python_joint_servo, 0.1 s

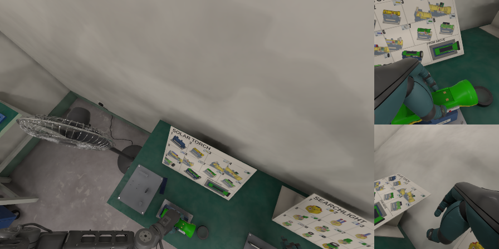R joints -37 64 -66 77 55 95 -19, 55 -399 999, 72 27 -64, 57 30 76, 17, tips 15 24 124, 15 69 125, 6 44 75, -10 40 66. L joints -4 43 -88 108 140 38 -79, 65 26 907, -23 -34 -91, -92 38 9, 20, tips 15 -23 124, 15 -70 126, 7 -45 63, -10 -43 56. Torso joints 652. Base. Head 6 69. Camera 216 6 1790, 36 4 -93, 10 -99 0
right.servo_j([-0.646, 1.122, -1.158, 1.337, 0.961, 1.665, -0.326])
right.gripper.move(0.017)
right.move_thumb(0.015, 0.024, 0.124)
right.move_index(0.015, 0.069, 0.125)
right.move_middle(0.006, 0.044, 0.075)
right.move_ring(-0.010, 0.040, 0.066)
left.servo_j([-0.076, 0.754, -1.538, 1.879, 2.440, 0.662, -1.383])
left.gripper.move(0.020)
left.move_thumb(0.015, -0.023, 0.124)
left.move_index(0.015, -0.070, 0.126)
left.move_middle(0.007, -0.045, 0.063)
left.move_ring(-0.010, -0.043, 0.056)
torso.move(0.652)
base.move(0.000, 0.000, 0.000)
head.move(0.100, 1.200)

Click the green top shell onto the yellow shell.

right.move_middle(0.006, 0.044, 0.074)
left.servo_j([-0.077, 0.754, -1.538, 1.878, 2.439, 0.662, -1.383])
left.gripper.move(0.006)
left.move_thumb(0.016, -0.023, 0.124)
left.move_index(0.015, -0.068, 0.126)
head.move(0.099, 1.201)
